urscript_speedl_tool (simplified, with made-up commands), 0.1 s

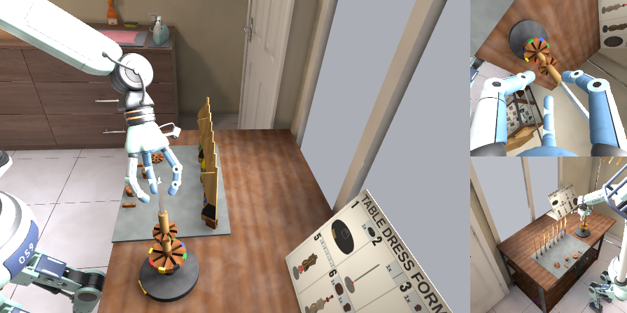R -142 460 461, 23 86 -46, 39 -51 -77, 49, tips 0 -33 147, 28 16 147, -28 16 147. Base. Camera 717, 4 61 79, 100 -7 0

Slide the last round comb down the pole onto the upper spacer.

speedl(in_tool([0.056, -0.219, -0.023, 0.23, 0.07, -0.76]), a=5)
rq_move(134)
set_thumb([0.000, 0.000, 0.000])
set_index([0.000, 0.000, 0.000])
set_middle([0.000, 0.000, 0.000])
set_base([0.000, 0.000, 0.00])
